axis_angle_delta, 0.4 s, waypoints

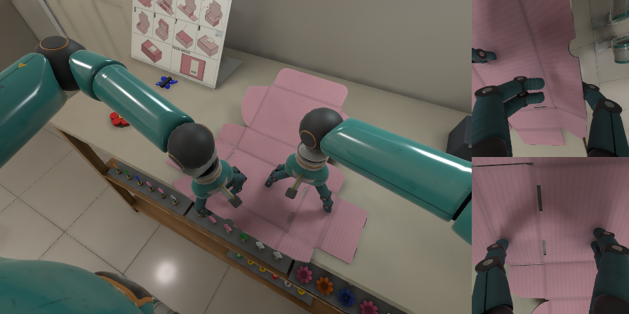R 510 -133 776, 1 1 -100, 5 100 1, 126, tips 0 -77 145, 12 74 147, -12 74 146. L 407 15 795, 15 -6 -99, -92 37 -16, 46, tips 0 47 147, 12 -16 127, -12 -16 127. Base. Camera 206 -155 1320, 49 31 -81, 48 -87 -4

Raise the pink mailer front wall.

right position: -0.3 -0.2 -1.0; rotation: -0.13 0.32 0.94 1.4; gripper: 11.9; thumb: 0.0 0.4 0.2; index: 0.0 -0.1 0.1; middle: 0.0 -0.1 0.0
left position: 4.2 -0.3 1.5; rotation: 0.20 0.97 0.15 0.1; gripper: 2.1; thumb: 0.0 -1.5 -0.1; index: 0.0 0.5 -0.1; middle: 0.0 0.3 -0.2
base: 0.0 0.0 0.0
